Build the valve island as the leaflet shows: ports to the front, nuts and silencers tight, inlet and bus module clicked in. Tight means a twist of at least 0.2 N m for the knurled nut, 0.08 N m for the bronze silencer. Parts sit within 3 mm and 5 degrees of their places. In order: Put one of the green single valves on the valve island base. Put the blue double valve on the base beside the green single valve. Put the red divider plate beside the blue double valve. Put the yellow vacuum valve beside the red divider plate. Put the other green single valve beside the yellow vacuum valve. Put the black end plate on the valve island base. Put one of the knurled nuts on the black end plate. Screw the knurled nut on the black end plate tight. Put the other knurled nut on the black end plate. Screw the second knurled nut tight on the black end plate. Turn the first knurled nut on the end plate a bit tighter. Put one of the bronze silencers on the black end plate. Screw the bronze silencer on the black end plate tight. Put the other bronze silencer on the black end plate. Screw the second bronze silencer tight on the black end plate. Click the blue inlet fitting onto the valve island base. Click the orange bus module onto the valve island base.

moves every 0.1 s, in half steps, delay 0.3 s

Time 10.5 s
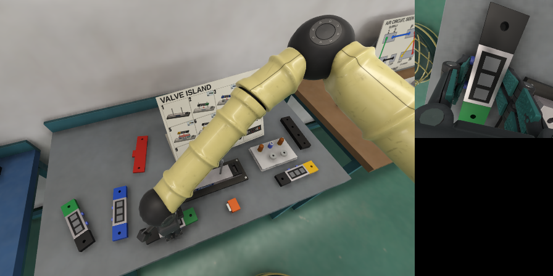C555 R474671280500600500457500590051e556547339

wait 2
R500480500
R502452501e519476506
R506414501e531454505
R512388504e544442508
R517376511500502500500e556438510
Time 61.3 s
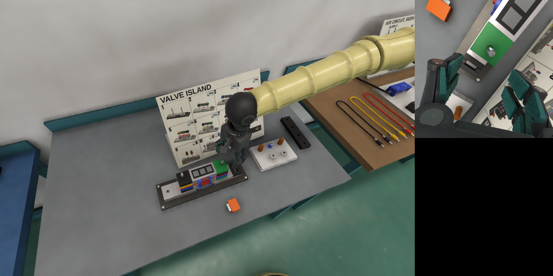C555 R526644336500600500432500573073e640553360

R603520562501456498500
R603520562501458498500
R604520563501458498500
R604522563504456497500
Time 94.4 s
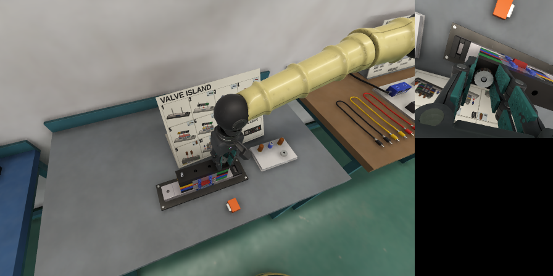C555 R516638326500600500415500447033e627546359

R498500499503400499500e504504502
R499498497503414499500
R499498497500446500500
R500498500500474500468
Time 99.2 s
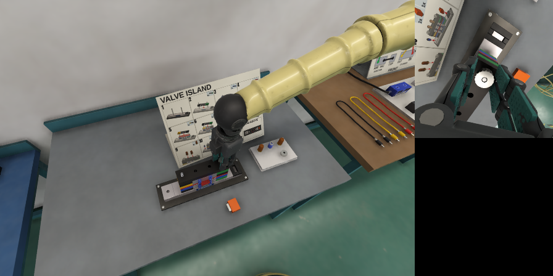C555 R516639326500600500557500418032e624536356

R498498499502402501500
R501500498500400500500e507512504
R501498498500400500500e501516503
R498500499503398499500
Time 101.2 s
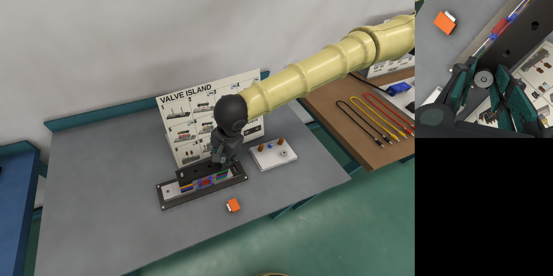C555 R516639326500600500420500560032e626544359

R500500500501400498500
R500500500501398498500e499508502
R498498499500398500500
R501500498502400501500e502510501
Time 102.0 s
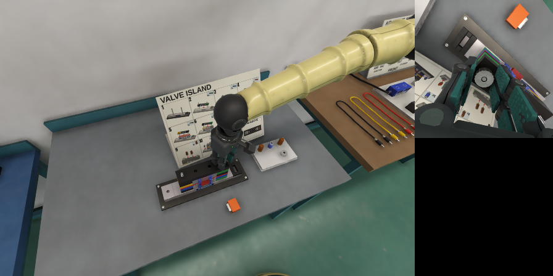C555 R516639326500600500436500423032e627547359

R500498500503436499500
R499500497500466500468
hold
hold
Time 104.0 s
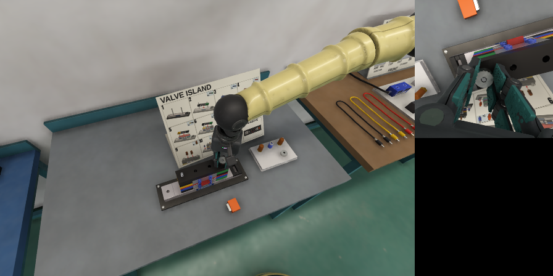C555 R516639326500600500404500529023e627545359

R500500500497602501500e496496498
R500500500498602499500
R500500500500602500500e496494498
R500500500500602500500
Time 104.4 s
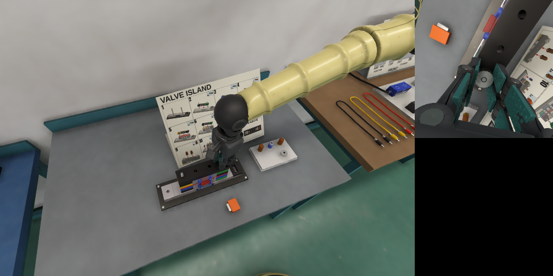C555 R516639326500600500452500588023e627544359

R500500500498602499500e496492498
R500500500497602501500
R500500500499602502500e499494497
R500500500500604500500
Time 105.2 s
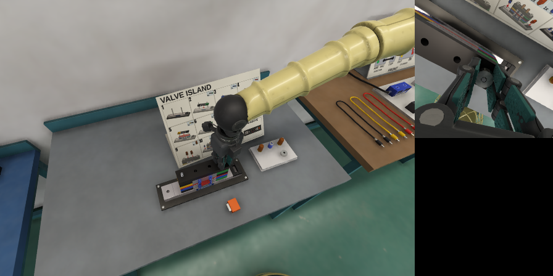C555 R516639326500600500587500549023e625540357

R500500500499602502500e499494497
R498500499499602502500
R498500499499602502500e499492497
R498500499499590502500
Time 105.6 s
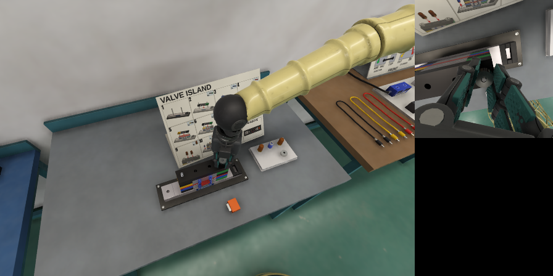C555 R516639326500600500597500475023e625538357

R500500500499552502500
hold
hold
hold
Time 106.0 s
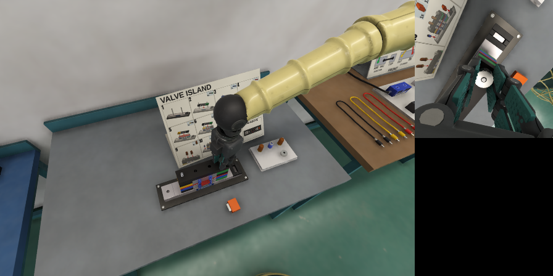C555 R516639326500600500559500419023e624536356

hold
R498500499500500500510
hold
hold
hold
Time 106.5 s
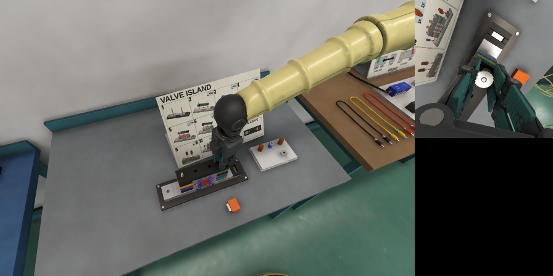C555 R516639326500600500557500418023e624536356

R501500498500486500500
R501500498502450501500e503512504
R500500500502416501500
R500500500500402500500e503514504
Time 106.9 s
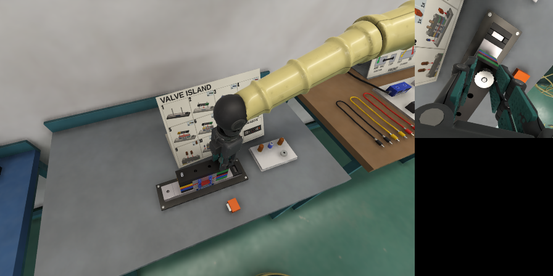C555 R516639326500600500558500418033e624536356

R498498499501400498500
R499498497503398499500e503512504
R499498497502398501500
R501500498500400500500e507512504
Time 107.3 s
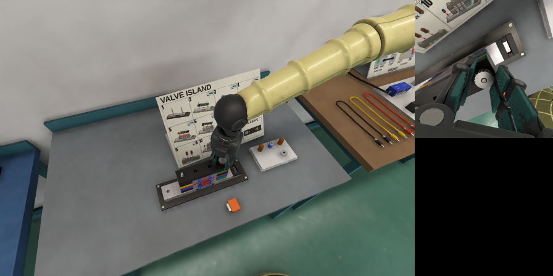C555 R516639326500600500594500467033e625538357

R500500500501400498500
R500500500501400498500e503510504
R498498499502400501500
R501500498502400501500e505510503
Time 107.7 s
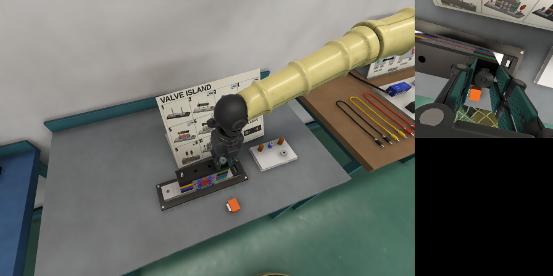C555 R516639326500600500591500542033e625540357

R501500498501400498500
R500500500501400498500e501510503
R498498499502400501500
R501498498502398501500e504510502
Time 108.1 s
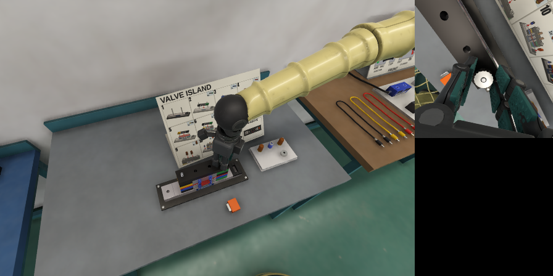C555 R516639326500600500537500593033e626542358

R501498498500398500500
R498500499501400498500e501508503
R498500499503400499500
R501500498502400501500e502508501
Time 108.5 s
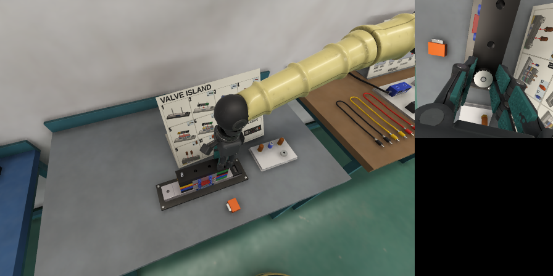C555 R516639326500600500462500593033e626544358

R501498498500400500500
R500500500500400500500e502508501
R498500499500400500500
R499500497503400499500e501510503
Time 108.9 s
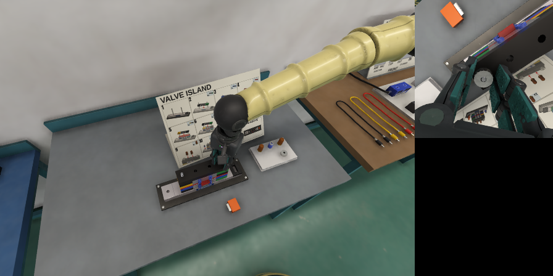C555 R516639326500600500409500542033e627545359

R501498498503398499500
R500500500500398500500
R500498500500402500500e502508501
R500500500502428501500
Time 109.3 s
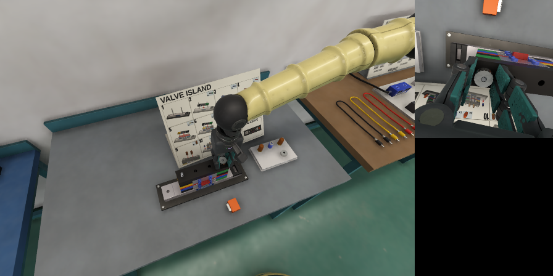C555 R516639326500600500405500467033e627546359

R500500500502460501467
R499498497500482500500
R499498497
hold
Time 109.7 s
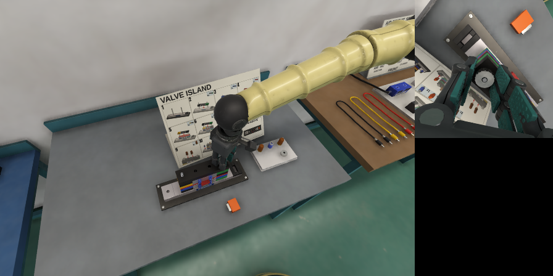C555 R516639327500600500442500419033e627548359

hold
hold
hold
hold
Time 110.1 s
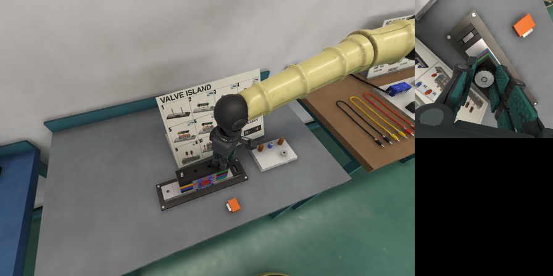C555 R516639326500600500446500416024e627548359

R500500500500502500500
R500500500500534500500
R500500500500576500500e498498499
R500500500500598500500
R500500500500602500500e500498500
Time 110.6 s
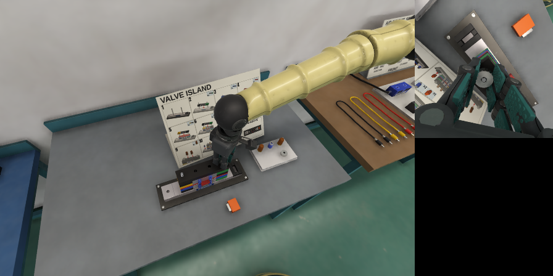C555 R516639326500600500443500418022e627548359

R500500500497602501500
R500500500497602501500
R500500500500602500500e498494499
R500500500500602500500
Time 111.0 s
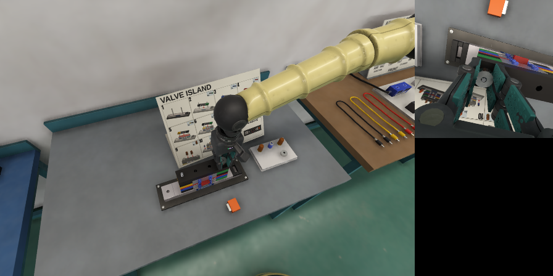C555 R516639326500600500403500476022e627547359

R500500500500602500500e498496499
R500500500499602502500
R498500499499604502500e496496498
R498500499498604499500
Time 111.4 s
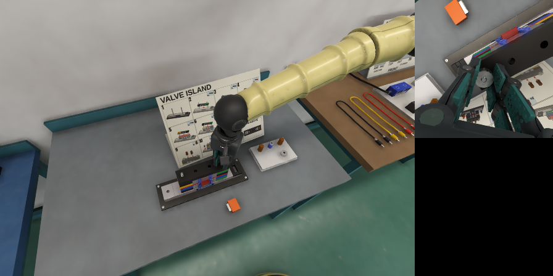C555 R516639326500600500414500551022e627545359

R498500499498602499500e498492499
R500500500499602502500
R500500500499604502500e499494497
R500500500497604501500
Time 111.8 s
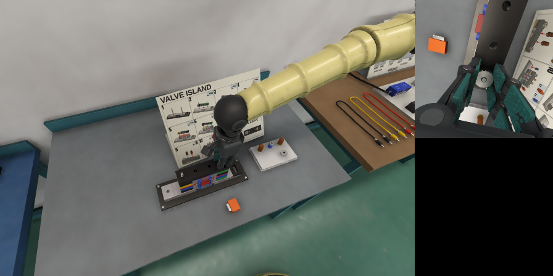C555 R516639326500600500474500596022e626544358

R498500499498604499500e498492499
R498500499500606500500
R498500499500608500500e498492499
R500498500500606500500
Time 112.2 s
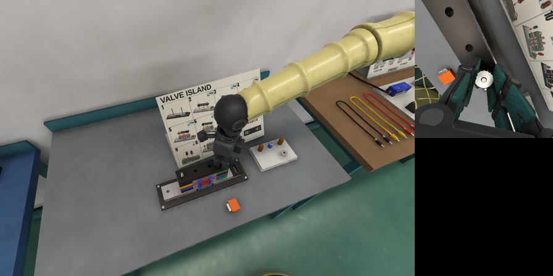C555 R516639326500600500547500588023e626542358

R500498500499604502500e499492497
R500498500499604502500
R498498499500604500500e495490497
R498498499500572500500
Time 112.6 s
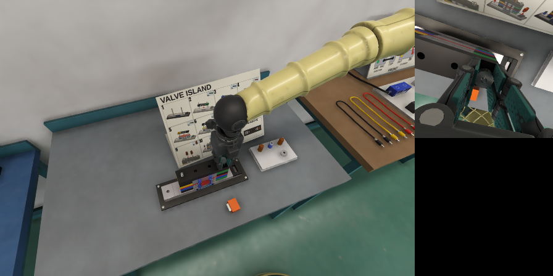C555 R516639326500600500595500530024e625540358

hold
R500498500500506500500
hold
R500498500500504500500
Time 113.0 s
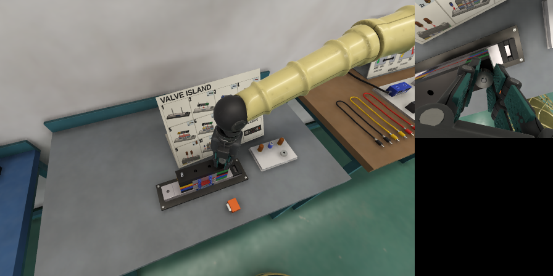C555 R516639326500600500596500471022e625538357

R498498499500536500500
R498498499499576502500e499492497
R498496499499576502500
R500496500500542500500
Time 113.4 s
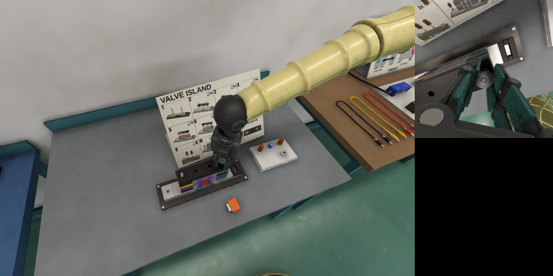C555 R516639326500600500594500467022e624538357

hold
hold
R500496500502500501511
hold
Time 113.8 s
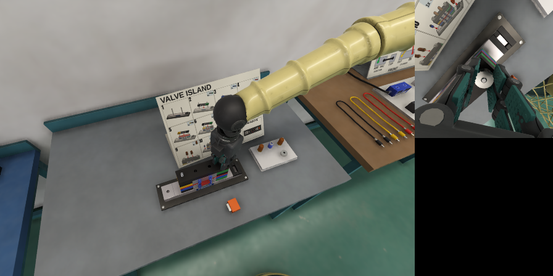C555 R516639326501600500574499433024e624537356

hold
hold
hold
hold
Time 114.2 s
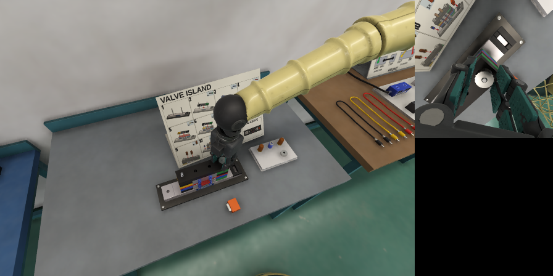C555 R516639327500600500573500432035e624536356

hold
R499500497
hold
R501500498
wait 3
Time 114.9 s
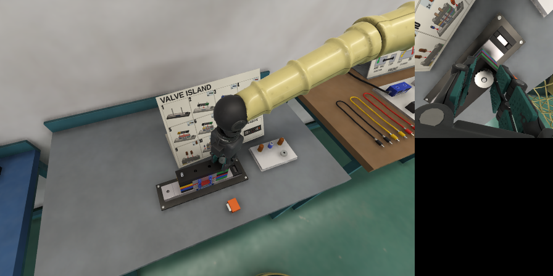C555 R516639326500600501574500432035e624536356

R502478501500496500500
R512456507500488500505e532498499
R539452525500462500500e567514502
R566464542500436500500e598532503
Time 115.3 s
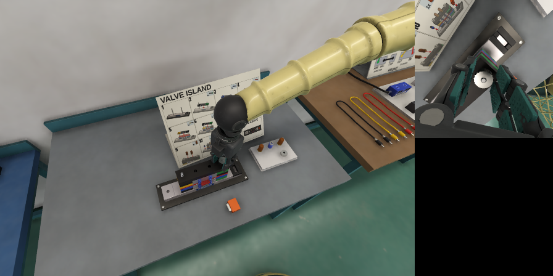C555 R516639326500600500574500433035e624536356

R583492547500420500500e608550502
R592520545501412498500e612562499
R595536538501410498500e610574494
R598542533503412499500e610586487
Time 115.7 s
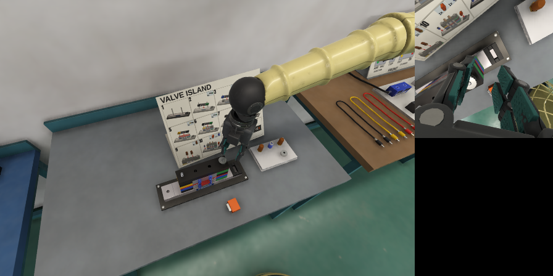C555 R526630333499600500592501462040e638539357

R600544529503412499500
R597544530504414497500
R594546528504416497500
R592544527501418498500
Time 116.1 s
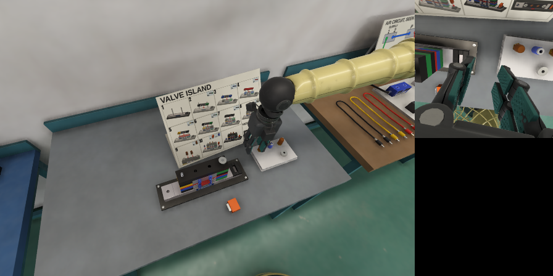C555 R547638341499600500596501528040e663556355

R591546524501420498500
R590546524504422497500
R578540520504432497500
R560528515502448496500
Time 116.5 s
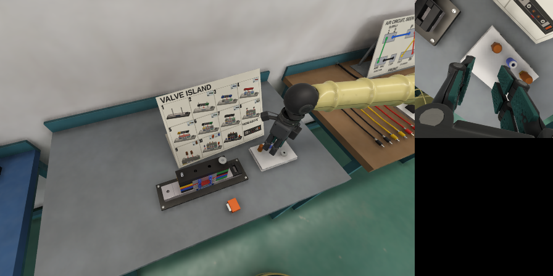C555 R568647347499600499561501579040e686578347

R536516508501468498500
R514508503
R502502501501498498500
hold
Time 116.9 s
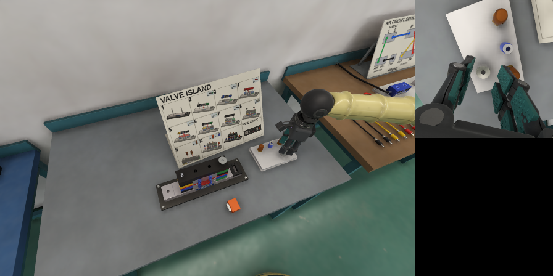C555 R583654351499600500520501598040e702597335

hold
hold
R502512496
R503528495
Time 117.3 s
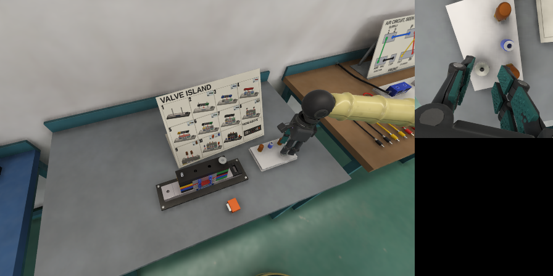C555 R584655352500600500518500598040e703598334

R503536495
R502538496
R499534497
R499526497
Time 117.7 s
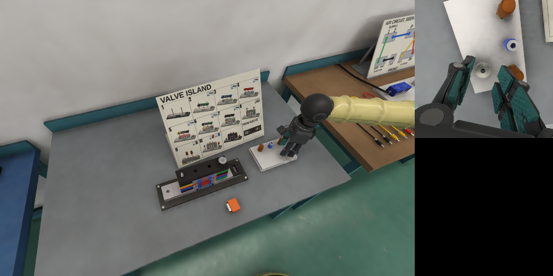C555 R585659351500600500518500598040e704599333

R500514500
R500504500
hold
R499498497500500500461
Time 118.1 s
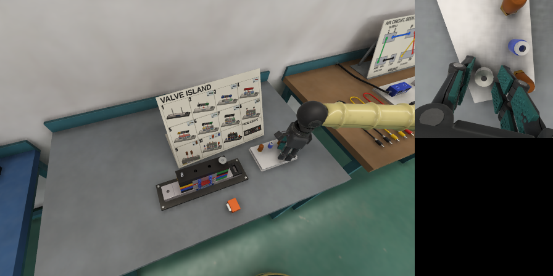C555 R585666351500600500518500598040e703598334

hold
hold
hold
hold
